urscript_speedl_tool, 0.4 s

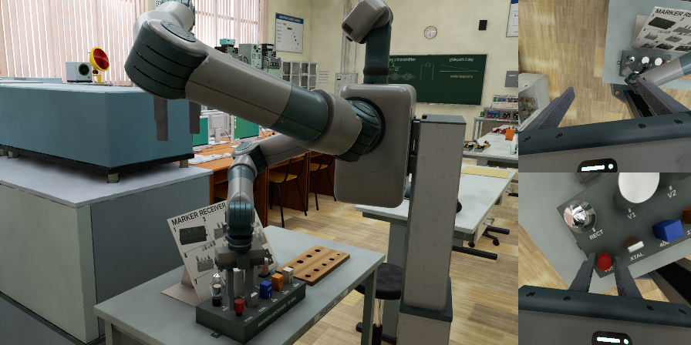R -44 619 1115, 0 100 0, 95 0 31, 38. L -183 130 1021, 0 100 0, 37 0 93, 128. Base. Camera 709, 0 21 98, 100 -2 0

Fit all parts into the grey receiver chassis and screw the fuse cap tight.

speedl(in_tool([0.001, -0.001, 0.000, 0.00, 0.00, 0.11]), a=5) # right
rq_move(209) # right
speedl(in_tool([0.000, 0.000, 0.000, 0.00, 0.00, 0.00]), a=5) # left
rq_move(0) # left
set_base([0.000, 0.000, 0.000])
